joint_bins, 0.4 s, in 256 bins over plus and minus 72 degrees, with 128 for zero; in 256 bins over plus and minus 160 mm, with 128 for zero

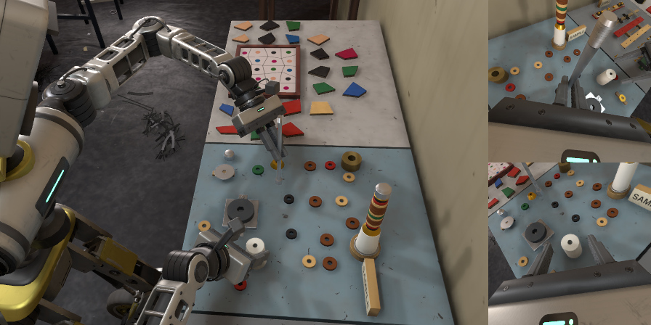R joints 73 38 -83 117 -125 46 29, 453 23 91, 41 64 -64, 84 -54 0, 67. L joints 89 73 -87 111 -80 44 -13, 504 222 165, 52 -56 -65, -73 -68 0, 8. Torso joints 335. Base. Camera 535 -427 848, -12 66 -74, 99 11 -5

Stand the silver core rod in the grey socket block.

128 128 128 128 128 128 128 156 125 132 129 141 144 131 104 0 128 128 128 128
